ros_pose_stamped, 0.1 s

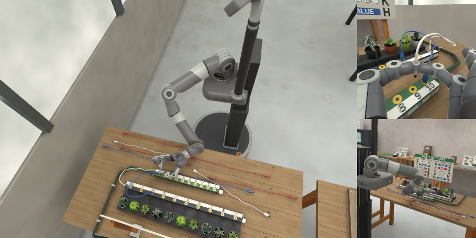R 329 656 114, 67 74 -9, 74 -67 1, 5, tips 0 -16 158, 30 97 175, 0 13 160, -30 97 175. Base. Camera -3 1033 1547, 19 -47 -86, -97 -23 -9
pose: {position: {x: 0.3291, y: 0.6559, z: 0.1143}, orientation: {x: -0.673, y: -0.301, z: -0.618, w: 0.273}}
gripper: {position: 0.0052}
thumb: {thumb_x: 0.0000, thumb_y: -0.0159, thumb_z: 0.1581}
index: {index_x: 0.0303, index_y: 0.0969, index_z: 0.1749}
middle: {middle_x: 0.0000, middle_y: 0.0126, middle_z: 0.1604}
ring: {ring_x: -0.0303, ring_y: 0.0966, ring_z: 0.1748}
base: {forward: 0.0000, left: 0.0000, turn_left: 0.000}

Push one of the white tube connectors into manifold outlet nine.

pose: {position: {x: 0.3277, y: 0.6585, z: 0.0901}, orientation: {x: -0.664, y: -0.300, z: -0.624, w: 0.282}}
gripper: {position: 0.0000}
thumb: {thumb_x: 0.0000, thumb_y: -0.0005, thumb_z: 0.1485}
index: {index_x: 0.0303, index_y: 0.0954, index_z: 0.1758}
middle: {middle_x: 0.0000, middle_y: -0.0130, middle_z: 0.1428}
ring: {ring_x: -0.0303, ring_y: 0.0949, ring_z: 0.1763}
